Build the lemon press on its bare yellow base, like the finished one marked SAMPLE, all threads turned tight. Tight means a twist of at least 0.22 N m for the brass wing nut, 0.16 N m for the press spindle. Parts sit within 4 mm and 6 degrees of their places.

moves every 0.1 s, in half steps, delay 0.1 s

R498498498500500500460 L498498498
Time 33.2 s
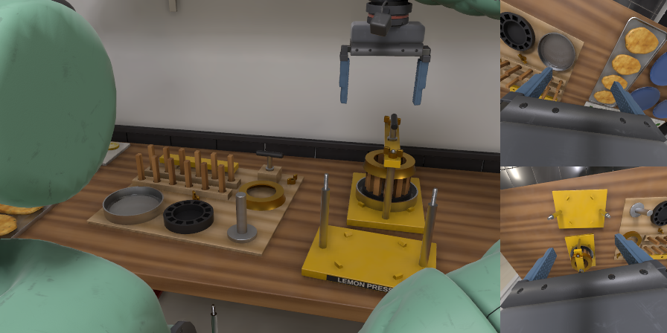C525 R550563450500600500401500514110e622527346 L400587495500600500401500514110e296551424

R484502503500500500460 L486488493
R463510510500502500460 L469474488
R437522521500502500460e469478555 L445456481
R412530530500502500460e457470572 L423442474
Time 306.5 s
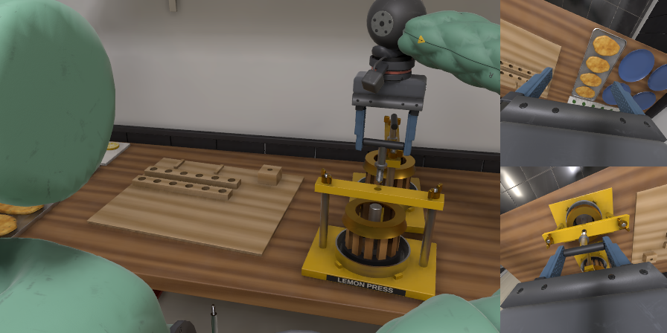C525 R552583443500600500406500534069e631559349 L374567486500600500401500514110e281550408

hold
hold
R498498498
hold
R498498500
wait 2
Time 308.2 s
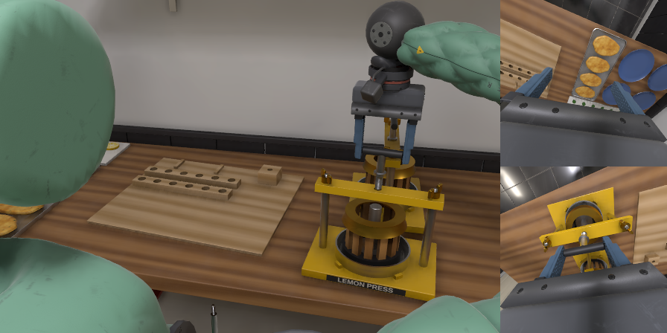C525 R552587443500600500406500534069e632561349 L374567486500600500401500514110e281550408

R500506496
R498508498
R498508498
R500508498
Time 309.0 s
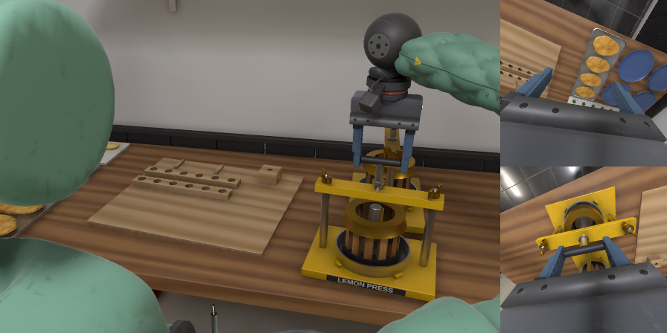C525 R552591443500600500406500534070e632562349 L373567486500600500401500514110e281550408

hold
hold
hold
hold
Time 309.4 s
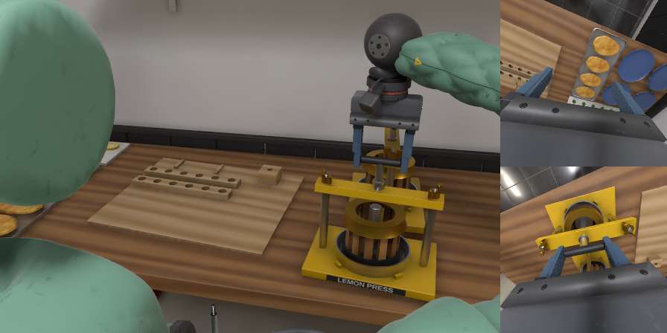C525 R552591443500600500406500534069e632562349 L373567486500600500401500514110e281550408

hold
hold
hold
hold
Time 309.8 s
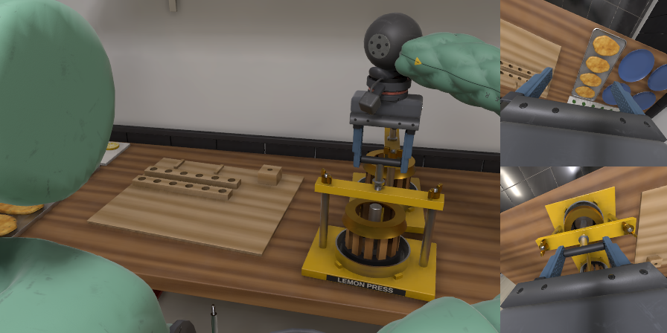C525 R552591443500600500406500534069e632562349 L373567486500600500401500514110e281550408

R500496496500542500500
R500496496500582500500
R498496496500596500500e498492506
R498498496500598500500
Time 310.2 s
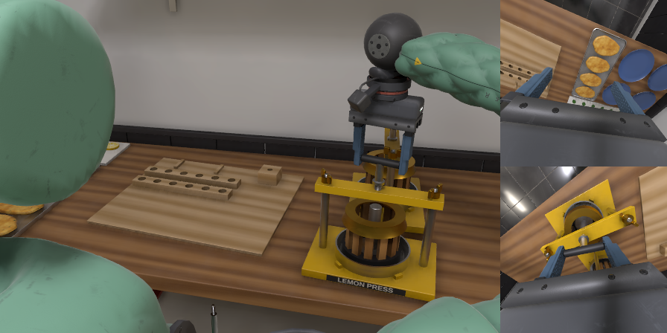C525 R552591443500600500420500560069e632562349 L373567486500600500401500514110e281550408

R498498496502598500500
R498498496502598500500e498492504
R498498496500598500500
R498498496500596500500
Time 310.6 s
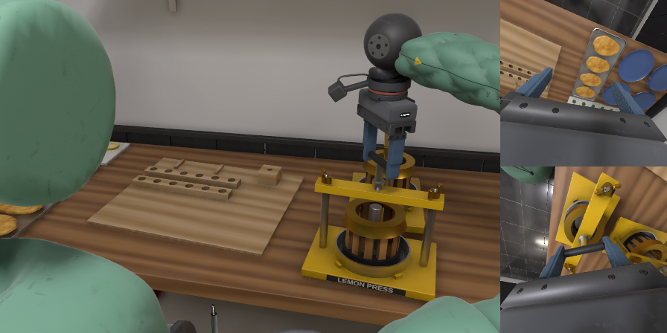C525 R552591443500600500490500600069e632560348 L374567486500600500401500514110e281550408

R498498496502580500500
R498498496502560500513e496492508
R498498496500532500500
hold
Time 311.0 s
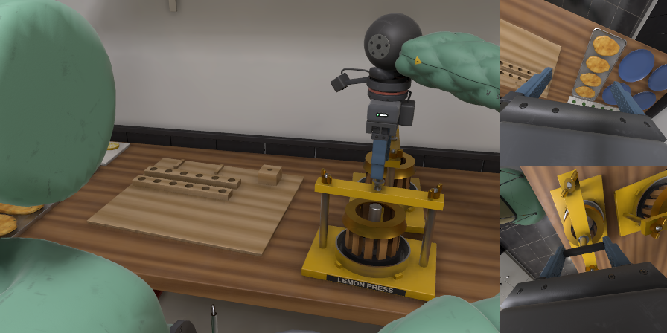C525 R552591443500600500540500592070e632559348 L374567486500600500401500514110e281550408

R500498498502502500500
hold
hold
hold
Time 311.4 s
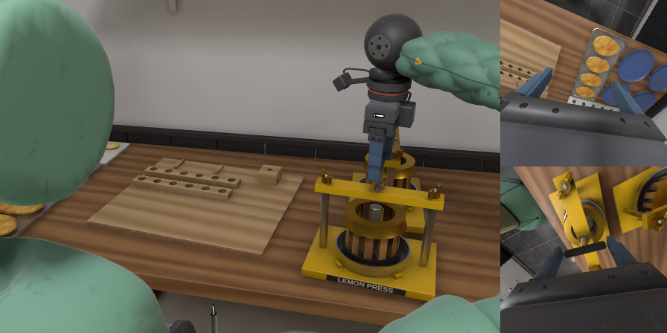C525 R552591443500600500544500590082e632559347 L374567486500600500401500514110e281550408

R508496494
R517496487
R525494471500494500500
R528490457500486500500
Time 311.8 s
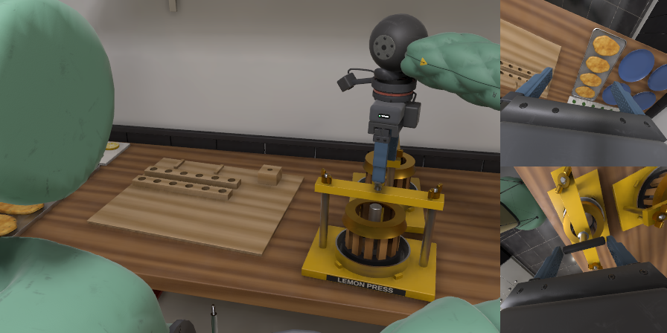C525 R555591440500600500542500591082e633560343 L373567486500600500401500514110e281550408

R514490451500484500500
R496492450500484500500
R482494457500486500500
R474496467498486500500
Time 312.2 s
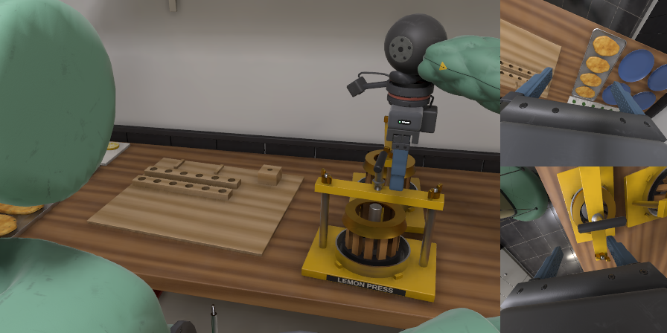C525 R555590430500600501531499595082e635563336 L374567486500600500401500514110e281550408

R469496477498484500500
R467498484500484500500e495488516
R466498492500486500500
R466498502500484500500
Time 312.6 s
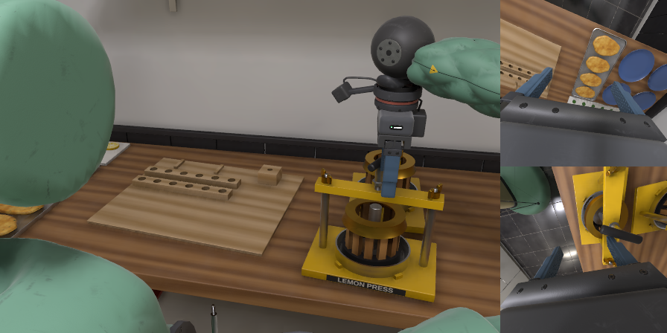C525 R550590427500600500521500598082e635562337 L374567486500600500401500514110e281550408

R467498516500484500500
R477498529500484500500
R494498536500484500500
R510498537500484500500
